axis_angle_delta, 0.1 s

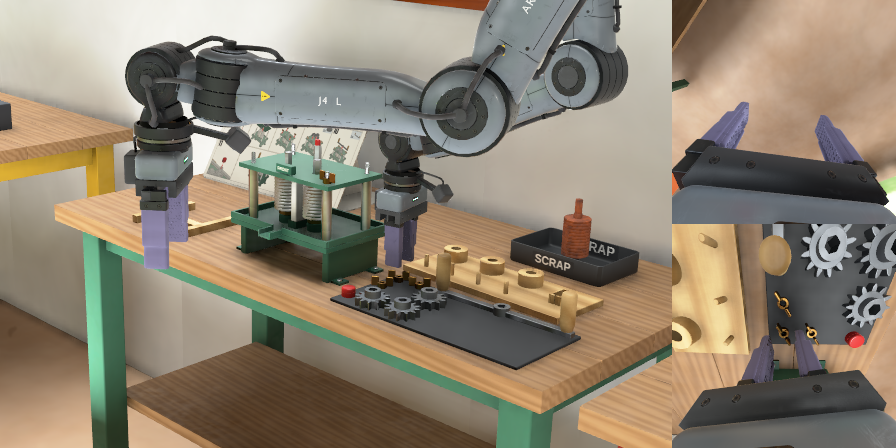R 263 -422 52, 0 0 -100, 48 88 0, 32. L 536 139 243, 0 0 -100, 0 100 0, 94. Camera 230 1414 673, 8 -95 -29, -100 -9 2

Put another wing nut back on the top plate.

right position: 0.0 0.0 -0.7
left position: 0.0 0.0 0.0
